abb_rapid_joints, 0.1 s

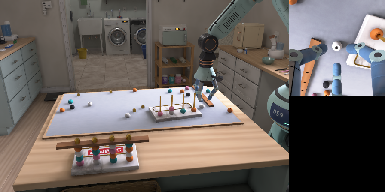R joints 21 28 108 3 39 4, 444 -169 66, 0 0 -100, 90 -44 0, 40, tips 0 -28 147, 24 14 147, -25 14 147. Torso joints 317. Base. Camera 1140 684 516, -39 -84 -38, -91 43 -1
MoveAbsJ [20.7,28.4,108.1,2.7,39.3,3.6], vmax, fine, tool0;
g_MoveTo 40.3;
Set_thumb [0.0,-28.0,146.8];
Set_index [24.3,14.2,146.9];
Set_middle [-24.5,14.2,146.9];
Set_torso [316.9];
Set_base [0.0,0.0,0.0];

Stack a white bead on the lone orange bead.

MoveAbsJ [20.7,28.8,108.3,2.7,38.5,3.7], vmax, fine, tool0;
g_MoveTo 40.6;
Set_index [24.4,14.2,146.9];
Set_middle [-24.7,14.8,147.1];
Set_base [0.0,0.2,0.0];
